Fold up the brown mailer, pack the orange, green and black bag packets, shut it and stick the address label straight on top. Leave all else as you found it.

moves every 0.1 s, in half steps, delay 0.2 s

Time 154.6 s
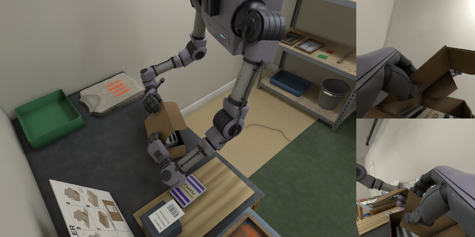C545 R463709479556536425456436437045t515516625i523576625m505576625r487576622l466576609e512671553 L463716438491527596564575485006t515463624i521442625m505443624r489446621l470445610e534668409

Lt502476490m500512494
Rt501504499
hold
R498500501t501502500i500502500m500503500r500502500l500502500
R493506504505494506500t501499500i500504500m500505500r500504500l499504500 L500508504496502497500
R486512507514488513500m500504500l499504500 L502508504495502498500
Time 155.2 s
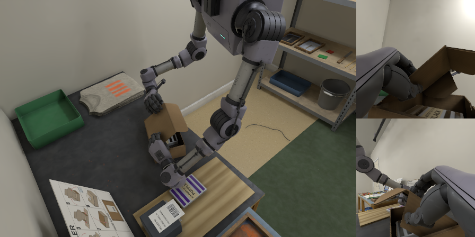C545 R464710479555540427463434435044t515516624i523576625m505576625r487576622l466576609e512671552 L464717438489528595558580483006t515463624i521442625m505443624r489446622l470445610e532667408

R479514508516486519500t500499500 L500508504495504498500
R481514507515486521500t500499500 L500506504495504498500
R481512498508490525500
R484508490498494528500t499499500
R486504485490500530500
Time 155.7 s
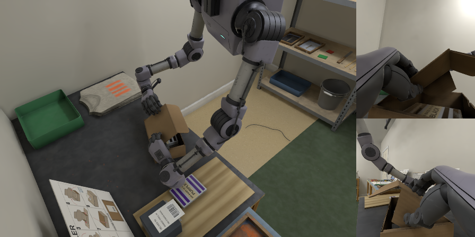C545 R461714480555556438479437425051t516514624i523580625m505580625r486580622l465581609e507671550 L464717438491531594558579479006t515464624i521443625m505443624r489445622l470445610e532667408

R486502485489502528500
R491504491493502517500 Li499514494m500512493
R496510497
R500514500 L502506504
R500514500
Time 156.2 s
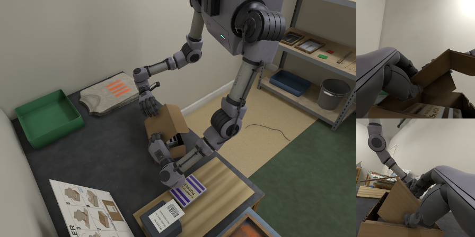C545 R457716477543562434494429430051t515514624i523580625m505580625r486580622l465581609e505671547 L464718438491531594558579479006t515464624i521443625m505443624r489445622l470445610e532667409

R500512500
R501512502
R502510499t499497501
R504508498t498495501
Rt497493501
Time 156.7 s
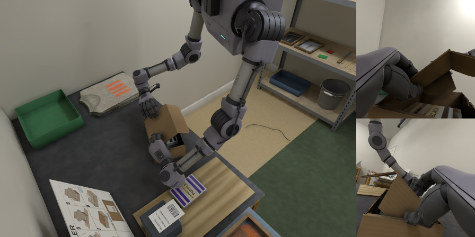C545 R457718477543562434493429430048t517518624i524581625m505580625r486580622l465581609e504671546 L464718438491532594558579479006t515464624i521443624m505443624r489445622l470445610e532667408

Rt497492501i500498500
Rt496491501 L499504503498502496500t502481493i500511496m500510495r500503499
Rt496490500 L497502504495506494500t501493498i500504499m500503499r500501500
Rt495489500i500498500 L496498505492510488500t500501500i500499500m500499500r500499500
Rt495488500 L496496505491512487500l500499500
Rt495487500 L497494504492512488500t500498500
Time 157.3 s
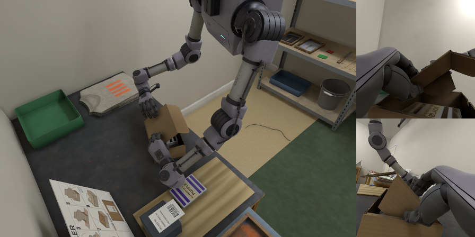C545 R457718477543562434494430429047t517518625i524581625m505580625r486580622l465581609e503671546 L464718438493533594558578477007t515465624i521443625m505443624r489445622l470445610e532667409

Rt494486500i500497500 L504490494493510490500t500498499
L511488481493508495500t500499499i500498500m500498500r500498500l499498500
Rt494486500 L519486470t501503499i501494500m500493500r500495500l499495500
Rt493485499 L521486467495504498500t501500499i500496500m500496500r499494500
Rt493485499i500495500 L523488470t501502499i501495500m500494501r499492500l498492500
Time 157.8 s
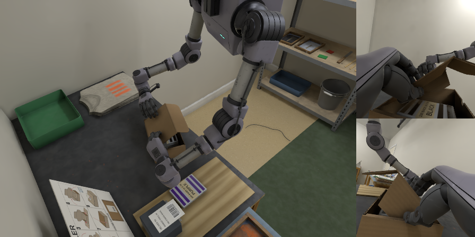C545 R456718477543562434493429430049t517517624i524582625m505580625r486580622l465581609e504671546 L465716438503539592563571468013t514469625i522441625m505441624r488443622l470444610e535668409

Rt493484499 L522490473t501505499i501493500m500493501r499491500l498492500
L525490474t501509499i501490500m500490501r499490500l497488500
Rt492484499i500495499 L528490475t501512500i501489501m500489501r499489500l497488500
Rt492483499 L528490477t500507501i501493501m500493501
L528490481t500501501i500499500m500499500r500498500l499497500
